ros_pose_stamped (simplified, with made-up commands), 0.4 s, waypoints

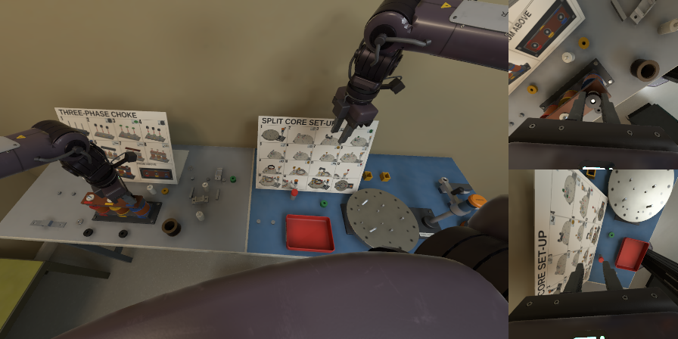R 455 -356 313, 0 0 -100, -100 0 0, 33. L 504 322 128, 0 -1 -100, -88 -47 0, 26. Base. Camera 126 -18 708, 55 -14 -82, -24 -97 0
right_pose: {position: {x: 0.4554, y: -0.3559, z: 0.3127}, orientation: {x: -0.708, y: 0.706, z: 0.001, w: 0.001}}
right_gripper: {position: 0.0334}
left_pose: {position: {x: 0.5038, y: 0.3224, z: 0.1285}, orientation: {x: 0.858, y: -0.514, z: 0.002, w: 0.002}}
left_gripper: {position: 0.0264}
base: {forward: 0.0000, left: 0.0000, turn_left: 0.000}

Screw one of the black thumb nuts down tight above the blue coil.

right_pose: {position: {x: 0.4555, y: -0.3556, z: 0.3126}, orientation: {x: -0.708, y: 0.706, z: 0.001, w: 0.001}}
left_pose: {position: {x: 0.5043, y: 0.3231, z: 0.1288}, orientation: {x: 0.763, y: -0.646, z: 0.000, w: -0.001}}
left_gripper: {position: 0.0118}
base: {forward: -0.0001, left: 0.0001, turn_left: 0.000}
